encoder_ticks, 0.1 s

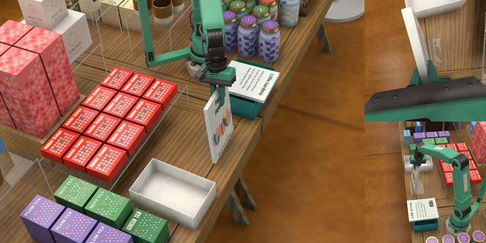R joints 14 10 102 55 29, 448 -111 236, 22 -6 -97, -66 -74 -11, 14. Camera 1550 -502 1350, -68 16 -72, 30 95 -7
2207,2158,3212,2671,2374,14

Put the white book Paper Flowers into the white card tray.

2214,2146,3194,2603,2257,0
